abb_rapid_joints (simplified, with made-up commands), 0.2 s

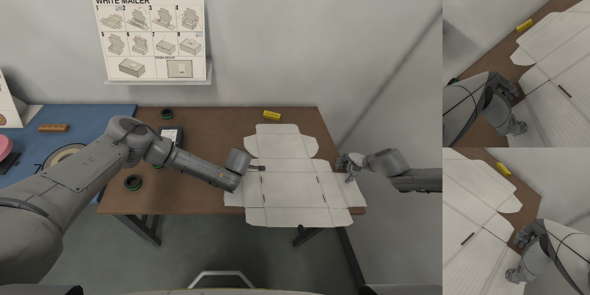R joints 49 71 -108 72 -10 -2 120, 575 -545 30, -12 0 -99, 99 -1 -12, 59, tips 13 13 134, 25 88 135, 6 89 135, -11 89 131. L joints 66 14 -108 84 31 -63 113, 577 -76 29, -12 0 -99, -99 0 12, 59, tips 12 -13 134, 25 -89 135, 6 -89 135, -11 -90 132. Torso joints 888. Base. Head 0 52. Camera 132 -4 780, 62 0 -79, 0 -100 0
T_ROB_R: MoveAbsJ [48.7,71.0,-108.3,71.5,-9.7,-1.7,119.7], v10, fine, tool0;
T_ROB_R: g_MoveTo 59.0;
T_ROB_R: Set_thumb [12.5,13.4,133.8];
T_ROB_R: Set_index [24.6,88.3,135.3];
T_ROB_R: Set_middle [6.4,88.9,135.2];
T_ROB_R: Set_ring [-11.2,89.4,131.3];
T_ROB_L: MoveAbsJ [65.9,13.9,-107.8,83.6,30.9,-62.8,113.2], v10, fine, tool0;
T_ROB_L: g_MoveTo 59.3;
T_ROB_L: Set_thumb [12.5,-13.3,134.1];
T_ROB_L: Set_index [24.8,-88.5,135.4];
T_ROB_L: Set_middle [6.4,-89.1,135.2];
T_ROB_L: Set_ring [-11.2,-89.9,131.7];
Set_torso [887.6];
Set_base [0.0,0.0,0.0];
Set_head [0.0,51.5];

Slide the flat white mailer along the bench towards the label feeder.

T_ROB_R: MoveAbsJ [47.8,70.4,-107.5,70.7,-9.8,-1.7,119.4], v30, fine, tool0;
T_ROB_R: g_MoveTo 59.1;
T_ROB_R: Set_thumb [12.3,13.2,133.8];
T_ROB_R: Set_index [24.6,87.9,135.3];
T_ROB_R: Set_middle [6.4,88.3,135.1];
T_ROB_R: Set_ring [-11.3,88.9,131.3];
T_ROB_L: MoveAbsJ [65.4,13.5,-107.9,82.7,30.5,-62.4,113.2], v30, fine, tool0;
T_ROB_L: g_MoveTo 59.2;
T_ROB_L: Set_thumb [12.4,-12.8,134.1];
T_ROB_L: Set_index [24.7,-89.0,135.8];
T_ROB_L: Set_middle [7.1,-88.9,135.7];
T_ROB_L: Set_ring [-11.3,-89.7,131.7];
Set_head [-0.1,51.5];
